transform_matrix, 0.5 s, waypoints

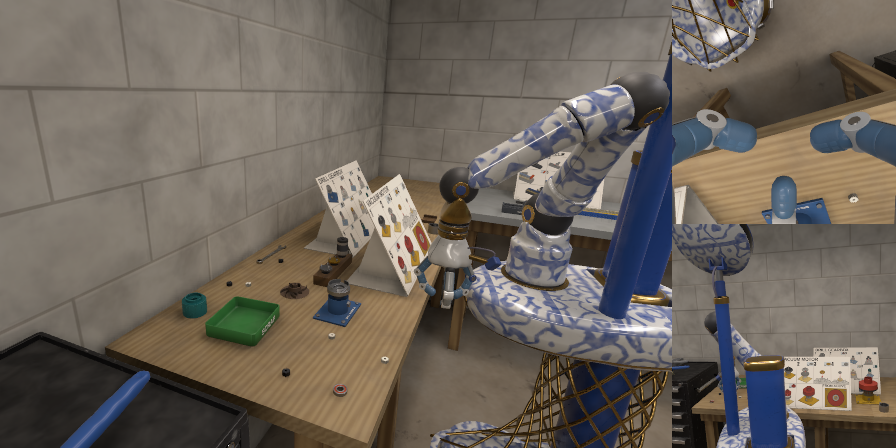R 308 220 993, 0 0 -100, 87 49 0, 40, tips 0 -28 133, 24 14 133, -24 14 132. Base. Camera 418 1006 1416, 16 -93 -32, -98 -18 3
matrix: -0.489 0.872 0.001 0.308 0.872 0.489 -0.003 0.220 -0.003 -0.001 -1.000 0.993; gripper: 0.040; thumb: 0.000 -0.028 0.133; index: 0.024 0.014 0.133; middle: -0.024 0.014 0.132
base: 0.000 0.000 0.000

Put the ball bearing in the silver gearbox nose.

matrix: -0.487 0.873 -0.001 0.309 0.873 0.487 -0.001 0.220 0.000 -0.001 -1.000 0.992; gripper: 0.041; thumb: 0.000 -0.029 0.132; index: 0.025 0.015 0.133; middle: -0.025 0.015 0.133
base: 0.048 0.113 -0.091
